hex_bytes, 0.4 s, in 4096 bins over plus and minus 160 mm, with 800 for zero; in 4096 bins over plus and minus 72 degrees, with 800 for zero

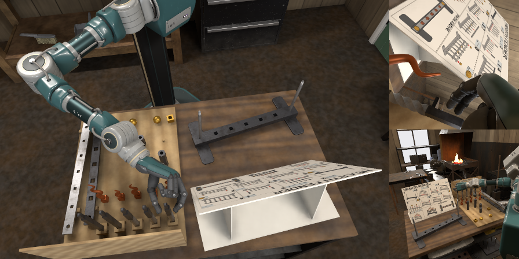R -94 671 183, 9 42 -90, 99 0 10, 29, tips 15 25 124, 24 69 125, 6 68 125, -10 40 66, -21 39 60. Base. Camera 823, -3 85 53, 100 4 0

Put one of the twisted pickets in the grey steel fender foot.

8017F77FA800800800D9780E88C8007E07AC8077E779E806800800800800800800800800800
